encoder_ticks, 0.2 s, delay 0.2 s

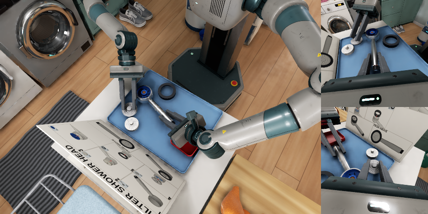R joints 78 29 -84 112 -139 54 51, 685 58 33, 59 56 -58, 69 -72 0, 32. L joints -66 133 40 93 -4 49 -104, 609 191 26, -6 -82 -58, -100 8 0, 26. Torso joints 532. Base. Camera 836 433 806, -28 -33 -90, -70 71 -4
2935,2375,1091,3324,462,2658,2629,32,1293,3562,2503,3106,1999,2610,860,26,532,0,0,2048

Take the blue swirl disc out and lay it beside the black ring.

2988,2405,1102,3404,530,2706,2640,28,1292,3562,2503,3106,1999,2610,860,0,532,0,0,2048
